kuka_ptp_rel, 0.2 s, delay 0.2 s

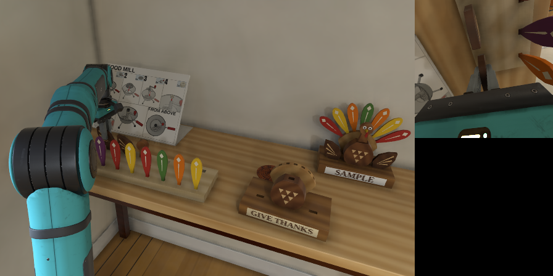R joints -39 18 78 0 84 -59, 669 497 89, 0 0 -100, -99 -15 0, 13. Camera -8 -260 606, 79 39 -48, 46 -89 4

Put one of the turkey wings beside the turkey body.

PTP_REL {A1 0.01, A2 0.06, A3 -0.35, A4 0.00, A5 0.31, A6 -0.01}
GRIP(0.0)
